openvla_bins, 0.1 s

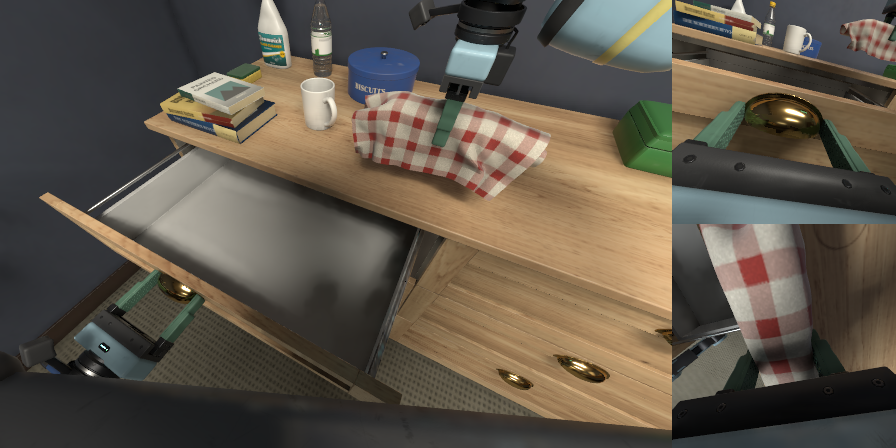R 178 -157 392, 0 61 80, 46 -71 54, 55. L -281 115 418, 45 -71 54, 89 36 -28, 92. Base. Head 4 53. Camera 1201, 0 -61 -79

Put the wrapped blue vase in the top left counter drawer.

110 132 125 128 128 128 104 128 128 128 128 128 128 190 128 128 128 128 128
